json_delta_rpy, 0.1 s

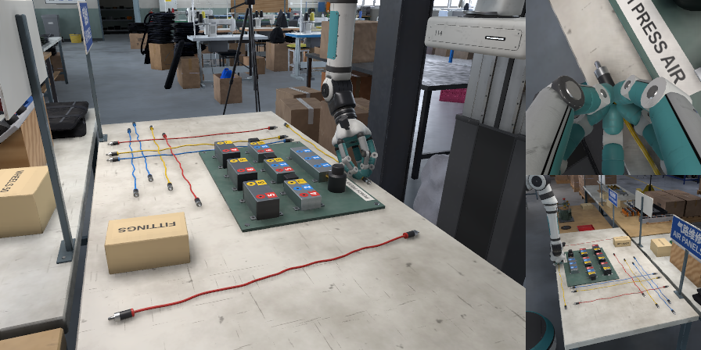R 416 26 17, 0 64 -77, 0 -77 -64, 5, tips 0 -10 145, 10 -3 146, 7 8 145, -6 8 146, -10 -3 146. Base. Camera 1000 887 437, -31 -87 -39, -94 33 0

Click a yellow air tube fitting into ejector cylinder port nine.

{"arm": {"position": {"x": 0.0, "y": 0.3, "z": 1.4}, "middle": {"middle_x": -1.0, "middle_y": -0.7, "middle_z": 0.2}, "ring": {"ring_x": 1.1, "ring_y": -1.1, "ring_z": 0.2}}}
